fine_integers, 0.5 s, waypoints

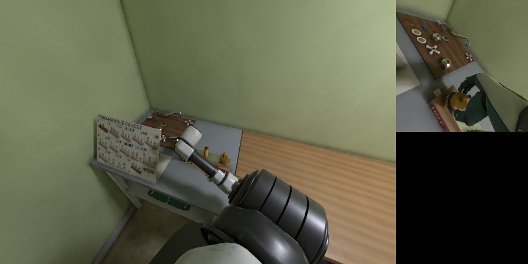R 430 -415 100, 0 -1 -100, 73 -69 1, 41, tips 11 18 124, 24 74 125, 6 75 125, -10 41 59, -22 40 53. Base. Head -48 42. Camera 48 -66 689, 50 -55 -67, -74 -67 0
42975,-41489,10037,28788,12362,-4,4133,1116,1826,12398,2426,7438,12539,635,7480,12538,-953,4095,5853,-2175,3973,5311,0,0,0,-8371,7331

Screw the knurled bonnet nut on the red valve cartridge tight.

42827,-41529,9954,21075,23259,-34,4753,1513,1539,12399,2334,7750,12544,629,7863,12538,-948,3937,6289,-2188,3968,5833,-8,-9,-4,-8346,7330
